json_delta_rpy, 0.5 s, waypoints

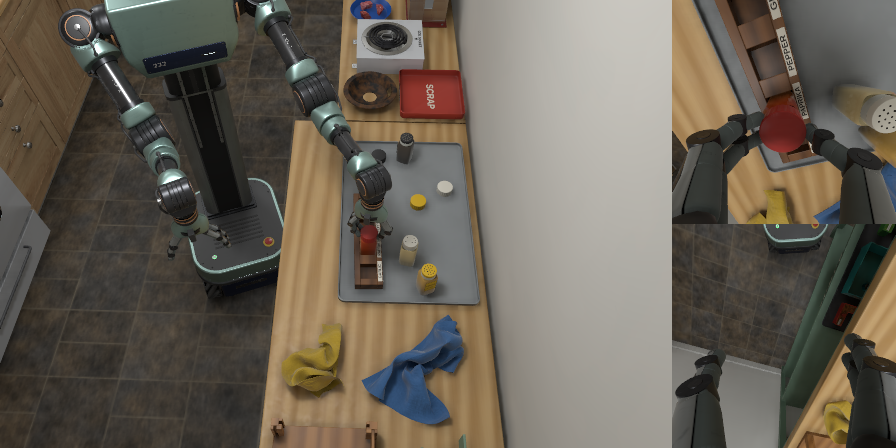R 612 -100 1046, 0 0 -100, 0 100 0, 126, tips 0 -75 146, 12 74 147, -12 74 147. L 671 358 978, -1 0 -100, 64 77 -1, 40, tips 0 29 145, 12 -29 146, -12 -28 146. Base. Camera 1455 15 2309, -53 16 -83, 31 95 -1

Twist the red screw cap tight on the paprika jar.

{"right": {"position": {"x": -0.6, "y": 0.4, "z": 0.6}}, "left": {"position": {"x": -0.7, "y": -0.9, "z": 1.1}, "thumb": {"thumb_x": 0.0, "thumb_y": 1.3, "thumb_z": 0.1}, "index": {"index_x": 0.0, "index_y": -1.1, "index_z": 0.1}, "middle": {"middle_x": 0.0, "middle_y": -1.1, "middle_z": 0.1}}, "base": {"forward": 0.1, "left": -0.1, "turn_left": 0.0}}
